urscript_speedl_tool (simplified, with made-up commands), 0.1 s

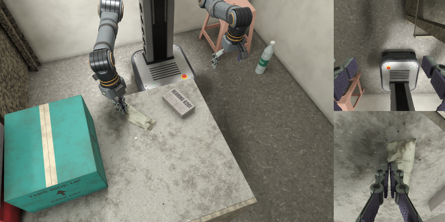R -163 770 509, 15 98 -13, 66 0 75, 1. L 261 762 738, 0 100 0, -95 0 -32, 106. Camera 1590, 1 84 55, 100 -1 0

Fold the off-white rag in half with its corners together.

right: speedl(in_tool([0.030, -0.005, -0.007, 0.00, 0.07, 0.00]), a=5)
right: rq_move(255)
left: speedl(in_tool([0.000, 0.000, 0.000, 0.00, 0.00, 0.00]), a=5)
left: rq_move(0)
